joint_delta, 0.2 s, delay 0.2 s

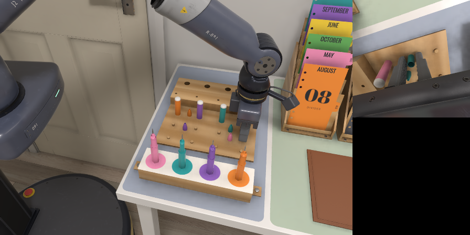R joints -7 71 54 0 55 16, 650 69 18, 0 0 -100, -17 -99 0, 20. Torso joints 545. Base. Camera 535 -436 537, -8 72 -69, 100 10 -2

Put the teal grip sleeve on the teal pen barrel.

R500491501500508500490 B500500500
